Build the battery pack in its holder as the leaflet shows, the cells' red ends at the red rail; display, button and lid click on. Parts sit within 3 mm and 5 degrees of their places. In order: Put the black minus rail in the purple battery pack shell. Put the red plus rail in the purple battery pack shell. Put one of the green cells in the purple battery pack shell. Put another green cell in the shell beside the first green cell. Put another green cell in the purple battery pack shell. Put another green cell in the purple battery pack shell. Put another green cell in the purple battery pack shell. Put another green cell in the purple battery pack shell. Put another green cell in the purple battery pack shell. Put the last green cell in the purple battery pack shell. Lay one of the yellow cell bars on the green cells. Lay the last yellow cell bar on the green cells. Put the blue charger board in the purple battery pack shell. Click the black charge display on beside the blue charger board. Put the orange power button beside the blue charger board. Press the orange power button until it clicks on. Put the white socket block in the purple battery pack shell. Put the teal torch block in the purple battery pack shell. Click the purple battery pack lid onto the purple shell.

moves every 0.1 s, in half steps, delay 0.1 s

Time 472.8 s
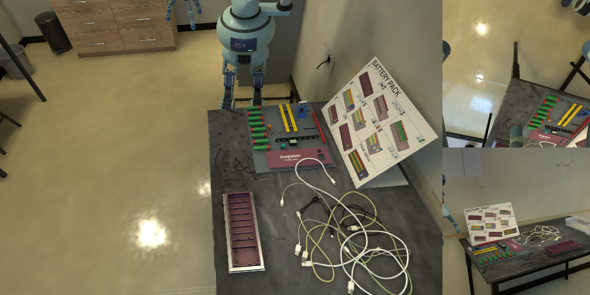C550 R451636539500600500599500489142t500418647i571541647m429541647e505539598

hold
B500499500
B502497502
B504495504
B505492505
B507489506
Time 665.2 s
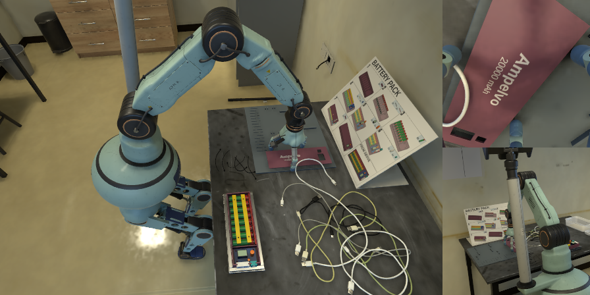C550 R551715417501600500493500600125t500429646i561535647m439535646e491589414

hold
hold
Rt500507500i495497500m506497500
Rt500513500i489494500m511494500
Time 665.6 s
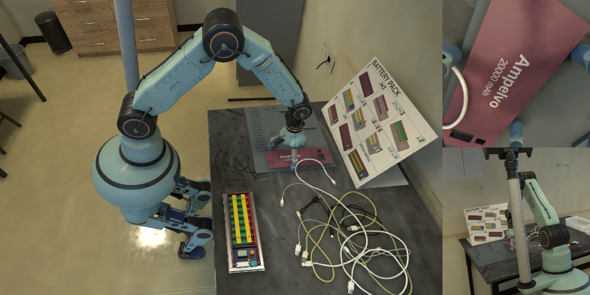C550 R551716417501600500493500600125t500429646i562535647m439535646e491589414

Rm511494500
Rt500503500i495497500m501499500
Rt500498501i497497501m503496501
Rt500502501i493495501m508493501
R500500500t500507501i489493502m512491501
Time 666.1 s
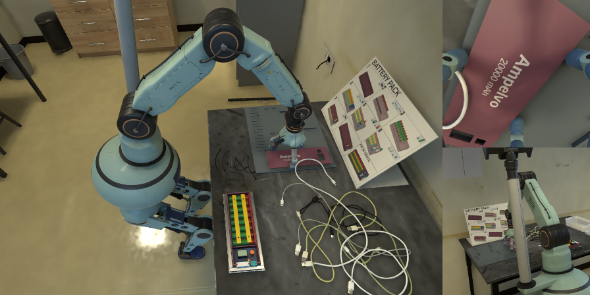C550 R551716417501600500493500600112t500436647i556533646m445533646e491589414

Rt500508501m509493501
R499500506t500513500i489492500m509492500
R499500510
R500496514t500512500i493493500m508491500
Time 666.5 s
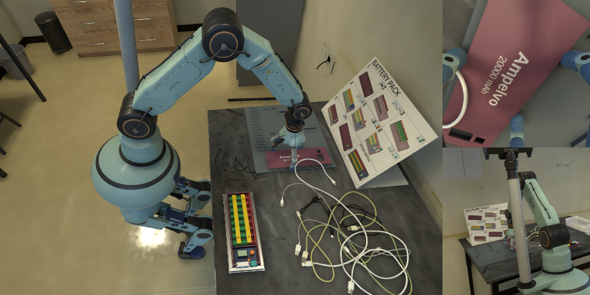C550 R550716418501600500494500600104t500436647i550530647m451530647e491589414

R500494514t500511500i495492500m507490499
R500492514
R500490514i496491500m506490500
R498490516t500512501m504490500
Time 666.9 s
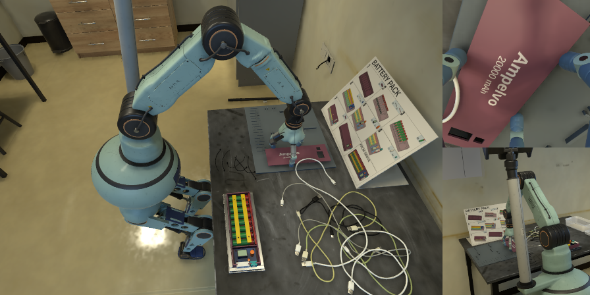C550 R550714421501600500494500600103t500435646i550529647m452529647e490588416

R498490518
R499488520t500511499i488497499m510497499
R499482517t500498500i503507500m496508500
R498476508t500495500
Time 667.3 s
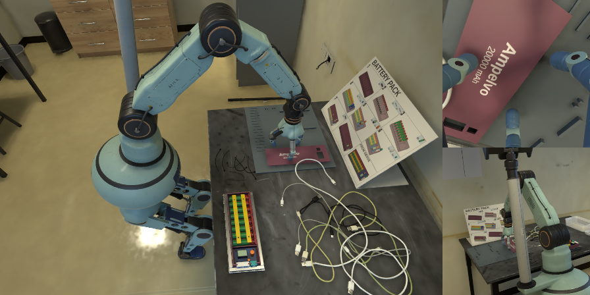C550 R550712425501600500493500600083t500448647i544521647m457520647e489587417

R498484501
R500494500
hold
R501500497t500492500i507504500m493504500
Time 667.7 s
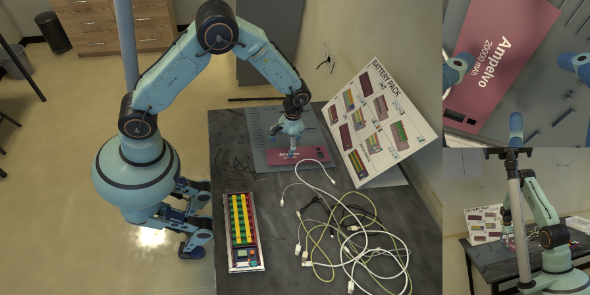C550 R550709426501600500493500600097t500443647i549528647m451528647e487586417

R502500492t500486500i512507500m487507500
R503502483
R506504477499502503500
R506508477
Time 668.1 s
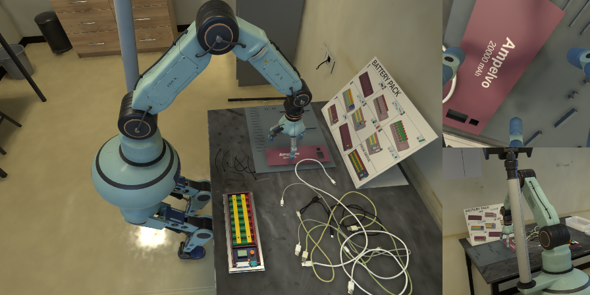C550 R550709424501600500493500600121t500431647i559534647m441534647e488586416

R505514485
R502518492
R502522496
R502522499
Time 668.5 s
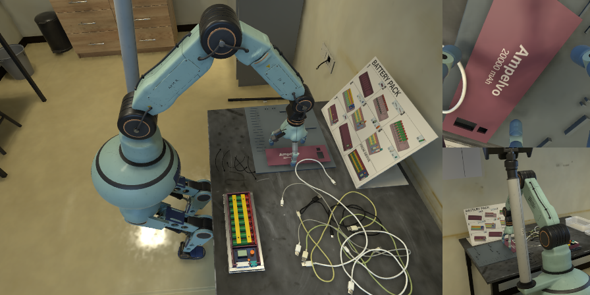C550 R551712421500600500494500600125t500429647i561535647m439535647e490588415

R500518500
R500514500
hold
R500502500
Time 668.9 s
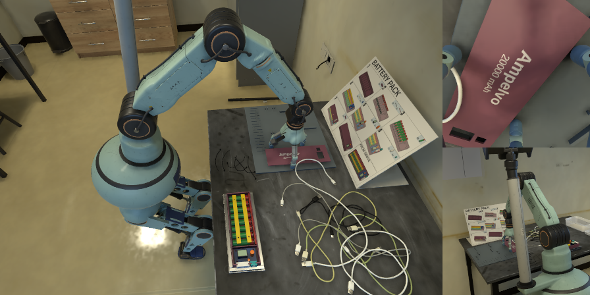C550 R551716420500600500494500600125t500429647i561535647m439535647e492590415

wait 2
Rt500510500i494496500m507496500
Rt500513500i490494500m510495500
R500502500i490494500m510494500
Rt500497500i499499501m501499501
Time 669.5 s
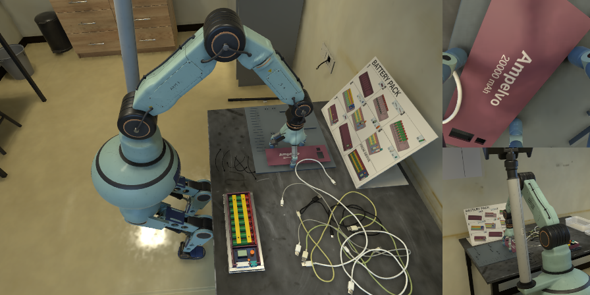C550 R551716420500600500494500600114t500437647i557533647m443533646e492590415

Rt500500501i496497502m505496502
Rt500505501i491494502m509493502
Rt500507501i489493501m511493501
Rt500509500i487493500m513492500
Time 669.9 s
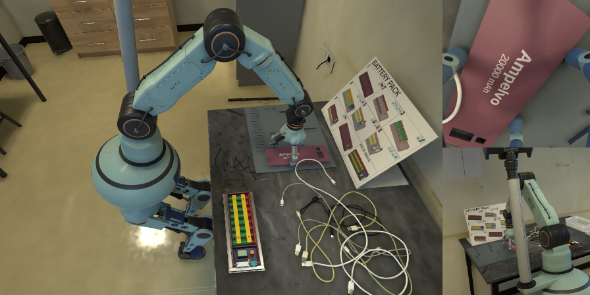C550 R551716421500600500494500600112t500436647i556532647m445532647e492590415

Rt500509500i488493500
Rt500510500i489493500m511492500
Ri491492500
Rt500510500
R499502498
R499500498
R500498500i493492500m509491500
R500494500
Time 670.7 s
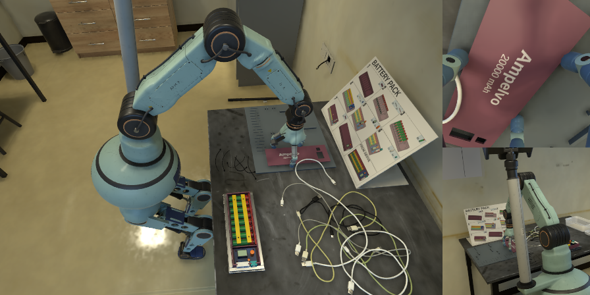C550 R551716420500600500494500600105t500437647i550531647m449531647e492590415

R500490500i495492500m506491500
R500488500
R500490500
R500494500i495492500m504491500
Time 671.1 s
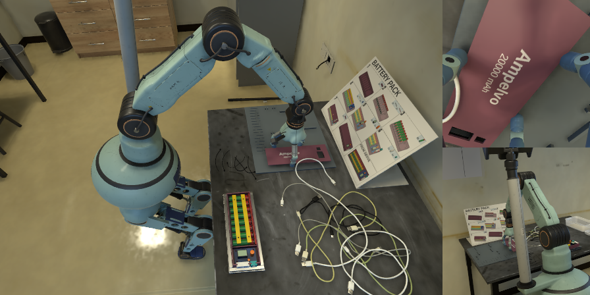C550 R551714420500600500494500600105t500436647i550530647m450530647e491589415

hold
Ri496492501
hold
R501500502
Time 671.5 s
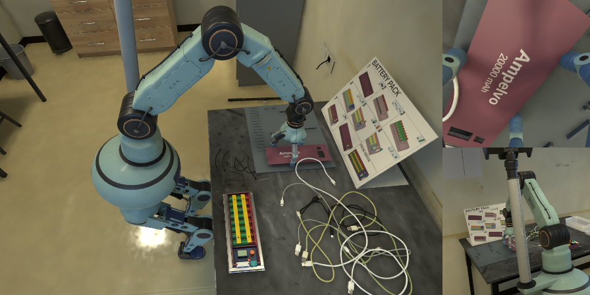C550 R551713420500600500494500600105t500435647i550530647m450529647e490589415

R501500504i497491500m504492500
R499498510
R498498518
R498496523
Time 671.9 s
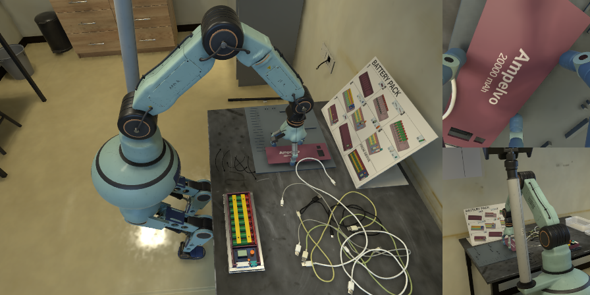C550 R551713422500600500494500600105t500435646i551529647m450529647e490589415

R498494523
R499488520
R499478510500502500500
R494466494500506500500
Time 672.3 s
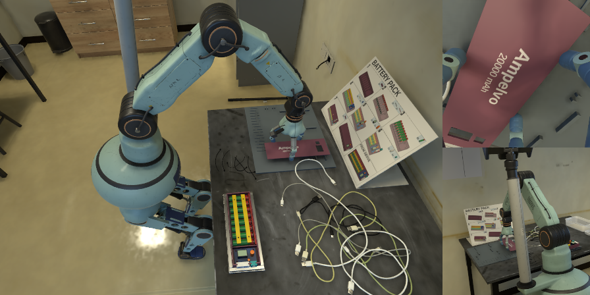C550 R551711426500600500495500600105t500435646i551529647m450529647e490588417

R484450472502516499500
R470442448501530497500
R454456420499546498500
R441478400500556500500
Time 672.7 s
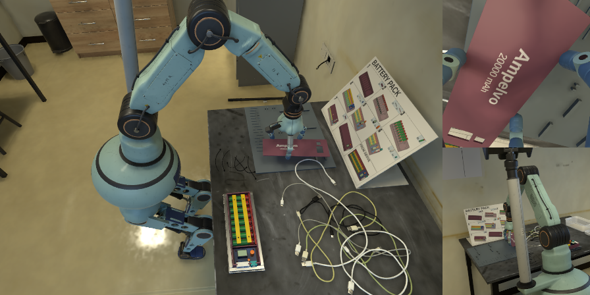C550 R546701418502600500511500599105t500435646i551529647m450529647e483581414

R435490387502564499500
R432496382501568497500
R431500380501570497500
R428500377501570497500
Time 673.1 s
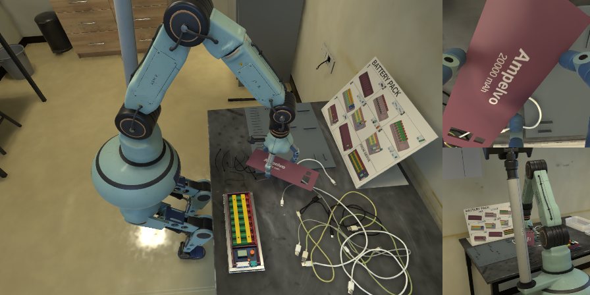C550 R532699394504600500557498582105t500435646i551529647m450529647e473573406

R431500380502568499500
R429500382502570499500
R430500383502568499500
R436504389501564497500
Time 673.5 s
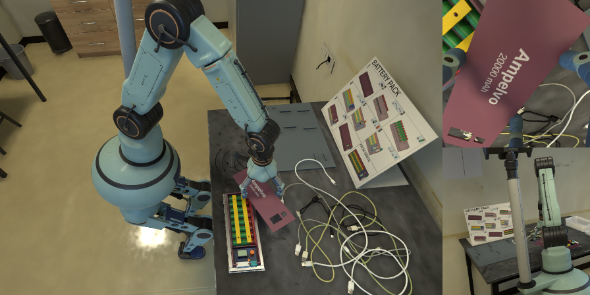C550 R515699365506600501593494538105t500435646i551529647m450529647e465570396

R449514409500552500500
R463522433500538500500
R479522464500520500500
R490516485498508501500
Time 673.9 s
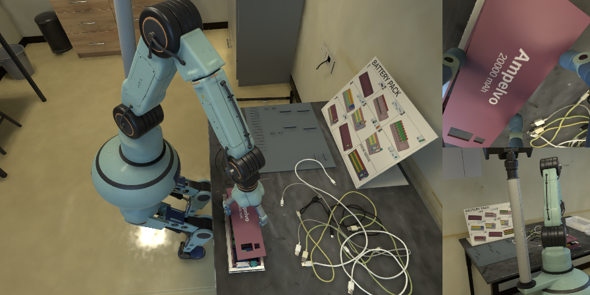C550 R507702351507600500599493510105t500435646i551529647m450529647e465571389

R498508497498502501500
hold
R500500500
hold
R500502500
R502510499500502500500
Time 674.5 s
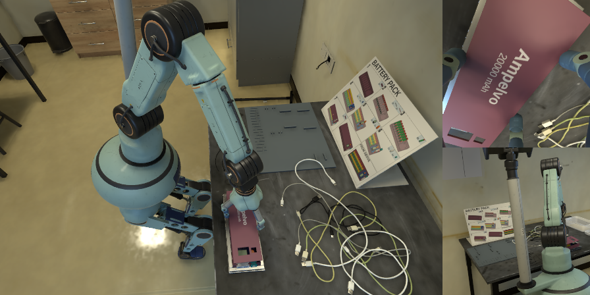C550 R507704350507600499599493508105t500435646i551529647m450529647e466572388

R502516499
R500514500
R499508503
R499504506502500499500
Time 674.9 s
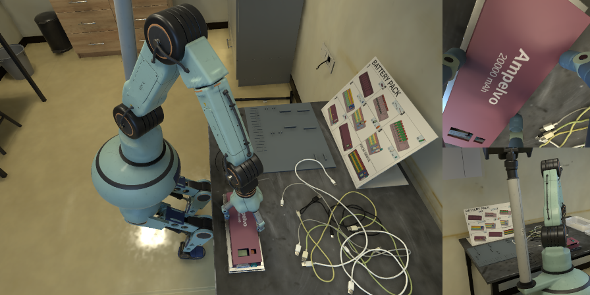C550 R507706349507600500600494507105t500435646i551529647m450529647e468573386

R499502506
R499502503503500501500
R498502501503500501500
R496502501503500501500
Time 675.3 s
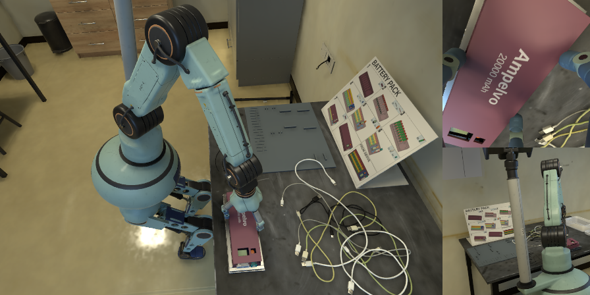C550 R507707350507600501600493507105t500435646i551528647m450529647e468574386

R494502499501500502500
R497504499500500507500
R502506499499500513500
R504506499
